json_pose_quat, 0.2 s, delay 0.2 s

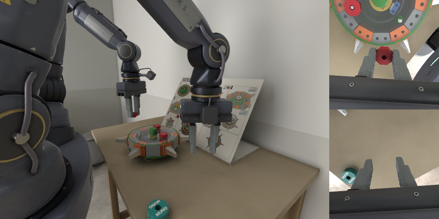R 425 -228 115, 0 0 -100, 88 -48 0, 38. L 348 75 146, 0 1 -100, -88 -47 -1, 26. Base. Camera 175 -487 300, 47 85 -24, 87 -49 -2
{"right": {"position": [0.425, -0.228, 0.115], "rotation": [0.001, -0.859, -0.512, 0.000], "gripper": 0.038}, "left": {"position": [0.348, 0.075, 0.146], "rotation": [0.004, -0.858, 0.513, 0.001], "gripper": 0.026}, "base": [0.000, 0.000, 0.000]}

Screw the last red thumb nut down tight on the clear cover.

{"right": {"position": [0.428, -0.283, 0.102], "rotation": [0.001, -0.802, -0.597, 0.000]}, "left": {"position": [0.348, 0.021, 0.139], "rotation": [0.000, -0.897, 0.443, 0.000], "gripper": 0.000}}
